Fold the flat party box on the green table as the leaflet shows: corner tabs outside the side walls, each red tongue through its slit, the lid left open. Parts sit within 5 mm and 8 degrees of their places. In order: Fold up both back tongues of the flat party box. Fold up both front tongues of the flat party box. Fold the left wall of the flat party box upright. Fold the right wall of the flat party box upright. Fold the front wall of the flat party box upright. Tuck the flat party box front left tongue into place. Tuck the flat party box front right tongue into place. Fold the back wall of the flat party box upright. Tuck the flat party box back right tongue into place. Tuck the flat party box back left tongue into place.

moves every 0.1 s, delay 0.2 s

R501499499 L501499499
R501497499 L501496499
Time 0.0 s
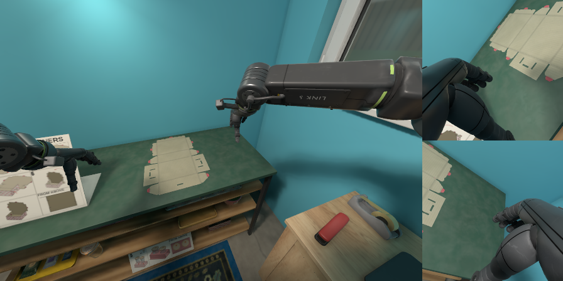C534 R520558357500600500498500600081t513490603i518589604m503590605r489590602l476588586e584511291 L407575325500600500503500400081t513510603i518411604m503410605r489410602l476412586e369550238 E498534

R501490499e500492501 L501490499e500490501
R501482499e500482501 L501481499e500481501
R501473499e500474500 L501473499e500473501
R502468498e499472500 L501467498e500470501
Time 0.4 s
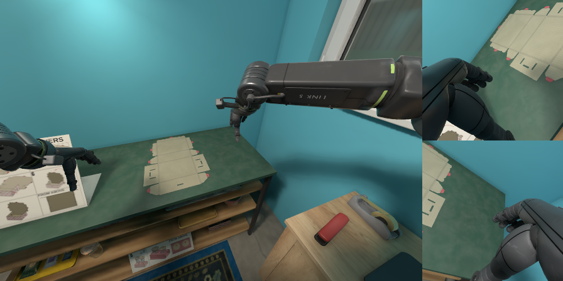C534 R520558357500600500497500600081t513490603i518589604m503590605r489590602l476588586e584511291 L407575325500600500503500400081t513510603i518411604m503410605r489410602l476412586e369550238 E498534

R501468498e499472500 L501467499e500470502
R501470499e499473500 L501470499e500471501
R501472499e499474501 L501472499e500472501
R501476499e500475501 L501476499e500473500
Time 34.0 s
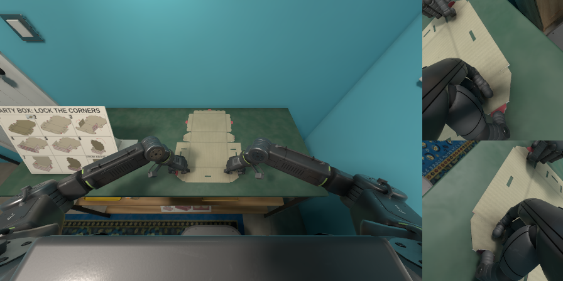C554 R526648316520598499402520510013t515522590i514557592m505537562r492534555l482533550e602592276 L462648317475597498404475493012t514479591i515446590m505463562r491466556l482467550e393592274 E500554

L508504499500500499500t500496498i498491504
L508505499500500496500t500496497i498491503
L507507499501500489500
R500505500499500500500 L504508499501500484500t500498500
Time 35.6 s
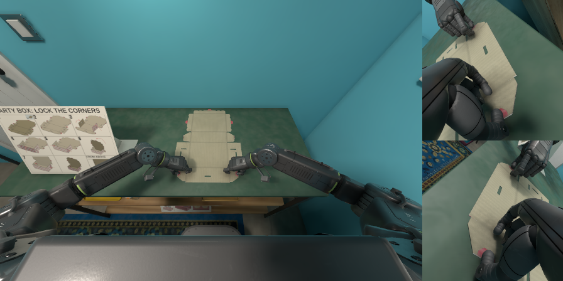C554 R524649316495600500401495510013t514522589i514559591m505537560r492534554l482533549e605592270 L466648317504600500400504493013t514477590i514440592m505463562r491466556l482467550e389592267 E500554

Ri500499500l500501499 Lm500500498r500500498l501499498
R500500499 L500501499
R501494499 L498495499
R503488499500500499500t500499502i500500501m500500504r500499502l501499502 L496488499i500501500m500500499r500500499
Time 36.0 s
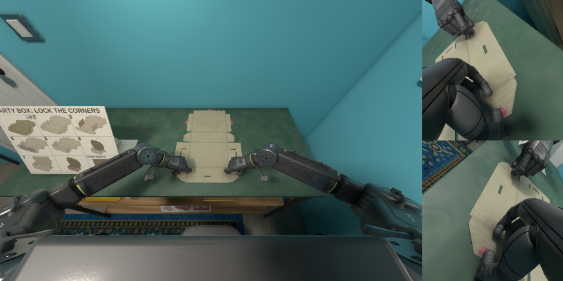C554 R524649316496600500401496510011t514523589i514557591m505537558r492534552l482534547e605592270 L466649317504600500400504493011t514476589i514443591m505463559r491466553l482467547e389592267 E500554

R504484499 L495484499500500501500t500502501m500501504r500500502l500501502
R504484499r500500502l500499502 L496484499r500500502
R504489499500500499500 L497489499m500500503l500501502
Rr500501501l500500501 Lr500500501
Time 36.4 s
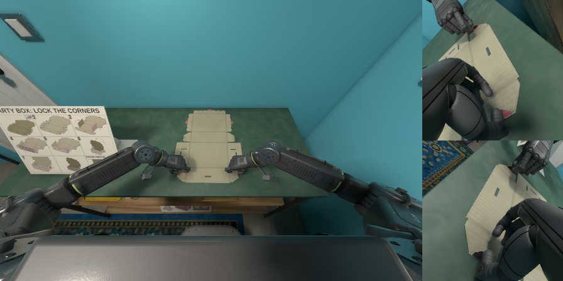C554 R526644315497600500401497510012t514522591i514557592m505537562r492533554l482533549e607590269 L465644316503600500400503493011t514477590i514443591m505464562r492466554l482467549e388590266 E500554

Rr500500501 Ll500500501
hold
hold
hold
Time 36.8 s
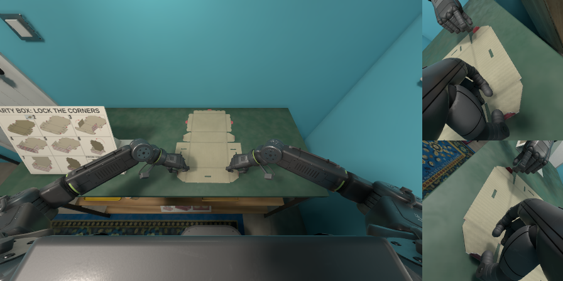C554 R526643316497600500401497510012t514522591i514557592m505537562r492534555l482532550e608589270 L464643317503600500400503493012t514478590i514443591m505463562r492466555l482468550e387589266 E500554

R497499505501507502500t500499500i500501500 L496499505501493499500t500502500i500498500
R494498511501514503500t499495500i499505499 L491499511501486498500t499506501i499494501
R491497516501521503500i499505500 L487498516501480497500t499505500i499495500
R489498518501523503500 L485498518501477497500
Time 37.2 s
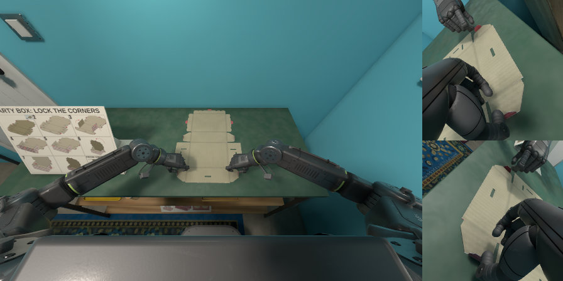C554 R526643316496600500401496514013t514521591i514558592m505537562r492534556l482532550e608590269 L464643317504600500401504489013t514479590i514442591m505463562r492466555l482468550e387589266 E500554

R486499519501524502500 L486500519501476497500t500501500i500499500
R482501520500523501500 L488501520501475498500
R479503521500523499500 L489504520502475498500
R478505521499522498500 L490505520502475498500
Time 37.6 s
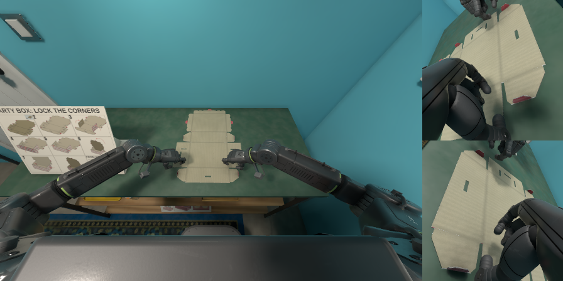C554 R522642323494600502408494539020t513517591i514562592m505537562r492534556l482532550e605593269 L459643324507600502407507463020t513483590i514438591m505463562r492466555l482468550e385588263 E500554

R479505519500519498500 L491506518502477498500
R482504515500516498500 L492506516502480499500
R488503509 L495504510501486499500
R494501504500505499500 L498502506501491500500
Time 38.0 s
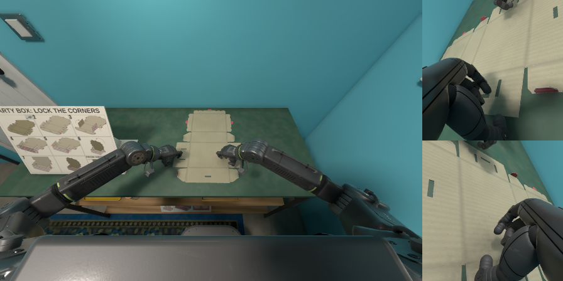C554 R514644331497600502422496562020t513517591i514562592m505537562r492533556l482532550e595601272 L456645332508600506423510436020t514483591i514438592m505463562r492466555l482468550e386591260 E500554

hold
hold
hold
hold
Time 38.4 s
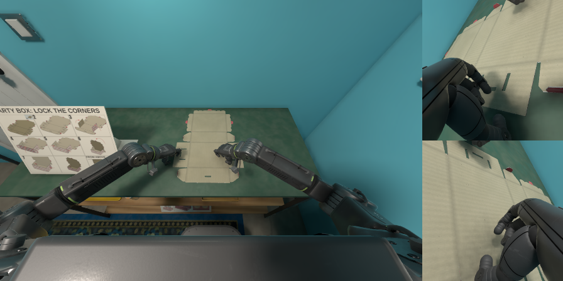C554 R512645332498600502424497565020t513517591i514562592m505537562r492533556l482532550e592603273 L455646333508599507429510431020t514483591i514438592m505463562r492466555l482468550e387592259 E500554

hold
hold
L501499499
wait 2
R500503499 L501502499
R500506499 L501506499
R500509499 L502508499
R500510499 L502508499
